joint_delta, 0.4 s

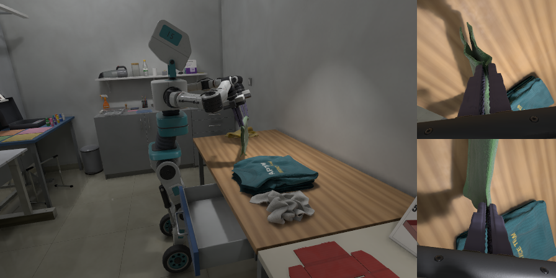R joints 88 66 -74 128 -98 95 0, 425 -275 1043, 31 -3 -95, 82 -50 29, 4. L joints 93 15 -84 73 98 -75 -62, 553 -42 1041, 10 -39 -92, 85 -44 28, 8. Torso joints 397. Base. Camera -79 -1556 1381, 22 93 -29, 97 -24 -5

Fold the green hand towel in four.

R507433483534452579721496 L493423512369486503299499
